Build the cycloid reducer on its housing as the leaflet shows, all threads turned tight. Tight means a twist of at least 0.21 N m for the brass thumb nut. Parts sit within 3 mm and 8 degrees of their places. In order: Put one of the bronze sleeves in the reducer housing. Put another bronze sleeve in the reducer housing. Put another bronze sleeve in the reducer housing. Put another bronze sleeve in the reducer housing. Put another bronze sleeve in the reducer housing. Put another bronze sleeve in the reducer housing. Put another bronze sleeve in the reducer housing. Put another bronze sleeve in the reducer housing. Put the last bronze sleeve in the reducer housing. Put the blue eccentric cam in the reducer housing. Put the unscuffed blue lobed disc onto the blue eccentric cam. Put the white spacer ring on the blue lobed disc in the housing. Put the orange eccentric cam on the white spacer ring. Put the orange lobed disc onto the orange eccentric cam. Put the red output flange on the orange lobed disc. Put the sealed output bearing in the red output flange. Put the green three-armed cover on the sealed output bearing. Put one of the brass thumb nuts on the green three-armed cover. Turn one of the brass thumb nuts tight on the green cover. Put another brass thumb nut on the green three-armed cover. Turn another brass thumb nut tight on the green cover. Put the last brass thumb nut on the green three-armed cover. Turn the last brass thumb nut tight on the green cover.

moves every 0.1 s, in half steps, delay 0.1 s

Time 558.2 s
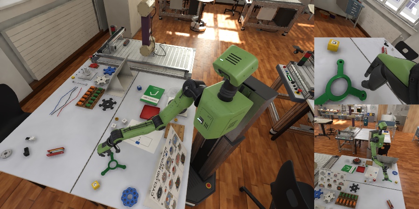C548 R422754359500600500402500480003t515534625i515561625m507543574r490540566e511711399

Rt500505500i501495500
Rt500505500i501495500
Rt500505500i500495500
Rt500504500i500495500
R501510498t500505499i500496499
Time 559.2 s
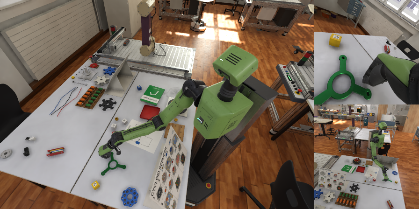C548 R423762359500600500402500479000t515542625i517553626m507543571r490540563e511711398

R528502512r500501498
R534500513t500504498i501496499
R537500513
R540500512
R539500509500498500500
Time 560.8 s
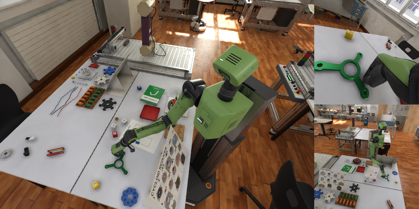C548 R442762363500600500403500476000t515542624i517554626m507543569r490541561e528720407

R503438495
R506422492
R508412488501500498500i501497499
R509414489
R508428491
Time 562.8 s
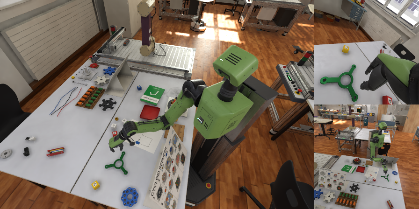C548 R444735360501600500403501477029t515518627i515581628m507543571r490541562e523717404

Rt500483496
hold
hold
R500510500491512499500t500510501i500492502
R502522501483522496500i500488502
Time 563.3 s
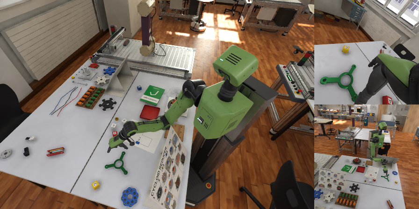C548 R444735360501600500403501477072t515487623i515606623m507543574r490540566e523717404

R503530502481528497500t500513501i500489501
R503530502478528497500t500510498i500488495
R503530502477528499500t500511491i500488490
R503532502476526501500t501513483i501486483
R503534502474524502500t500510485i501489487
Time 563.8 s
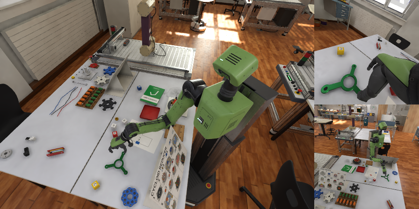C548 R445742360501598482400501499044t515506622i515586621m507543574r490540566e527719407

R506536502474524502500t500511490i501490492
R506538502473522504500t500506498i499501500
R505540503472520506500t500504498i500498498m500500499r500500499
R505542503471518507500t501502499i501496499m500500501r500500501
R505538503474516507500t501503499i501493499
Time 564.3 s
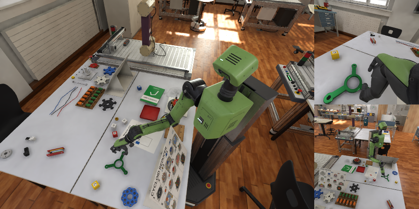C548 R446751359492592461402500520025t516520608i516576609m507543574r490540566e535721413

R503524502483510503500m500500501r500500501
R502508501493504503500t500502500
hold
Rt499499500i500499500
R500502500t500501500i500501500
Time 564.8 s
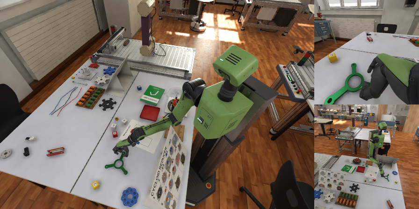C548 R446756359486586450404500527018t517523607i517569608m507543575r490540567e540722416

R498516496500498500500t500501499i500498499m500500499r500500499
R498532492500496500500t501502500i500501500
R498542492
R498542496500498500500
R498536499500498500500m500500501
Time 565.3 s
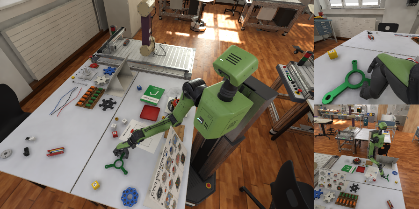C548 R446763358487586450403500525017t517524607i517569608m507543574r490540566e540722414

R500528500
R502516501
Rr500500501
R502508501501500498500
Rr500500502
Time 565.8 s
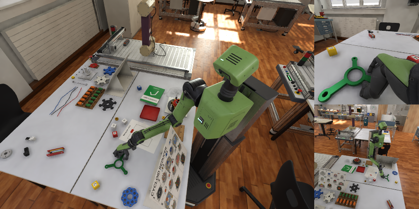C548 R445767358487586450403499524017t517525607i517570608m507543575r490540565e540722413

hold
Rt500504500i500496500
Rt500505500i500495500r500500501
Ri501495500
Ri501495500
Rt500497500i501495500
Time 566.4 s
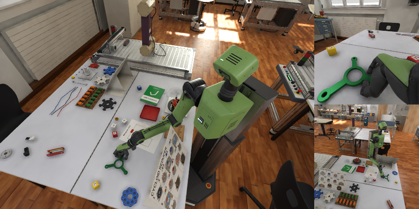C548 R445767358487586451403499524011t517529607i517565608m507543575r490540565e540722413

R504506501i501495500
Ri500495500
Ri500495500
Ri500495500
Rt500502499i500499499m500500499
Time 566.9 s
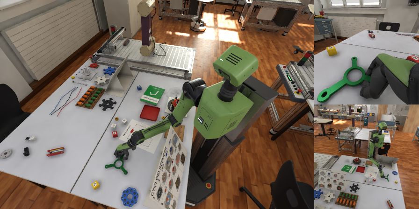C548 R445767358487586451403499524010t517526607i518559608m507543575r490540565e540722413

Rt500506498i501497497m500500498r500501499
Rt501510496i502494495m500500497r500500497
Rt501510496i502491495m500500497r500500497
Rm500500497r500500497
Rm500500497r500500497
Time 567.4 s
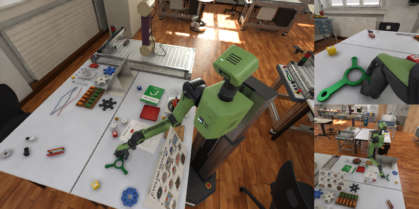C548 R446767358487586451403500524006t519530607i519559607m507543572r490540563e540722413

R500506500m500500497
Rm500500497r500500497
R500506500
Rm500500497r500501497
hold
Rm500500497
Rm500501498r500501499
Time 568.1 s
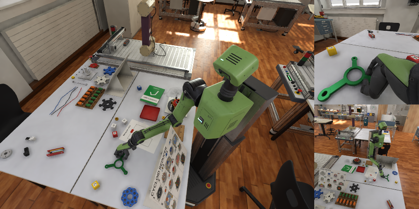C548 R446767358487586450403500524006t519531607i519559608m507543565r490541557e540722413

R500498500
R500490500
R499482502t499505496i501490495m500501499r500501499
R501474503500502500500t499501497i501493496
R502458511500504500500i500494496
R503438521500508500500t499502497i501493496
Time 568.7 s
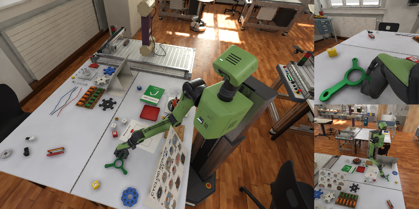C548 R446764358487586451403500525006t518531607i519559609m507545563r490543556e540722414

R502414533500512500500t499504497i501492496
R504398541500516500500t499505497i502492495
R506392545500518500500t499506496i502491494
R508394546500520500500t499507495i502489493
R507410540500518500500
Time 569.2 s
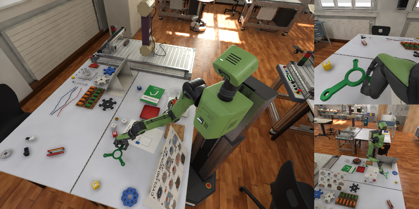C548 R446742367482586452407500536007t518530607i519559608m507545563r490543555e537720423

R505428532500516500500
R502460518500510500500i502489494
R501484506
hold
hold
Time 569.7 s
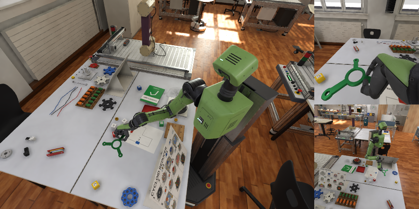C548 R447727374476586455411500546006t518531608i519559608m507545563r490543555e532717429

hold
R500494500e498494499
R500482500e500484500
R500470500e500470500
R500458500e500460500
R500448500e497454498
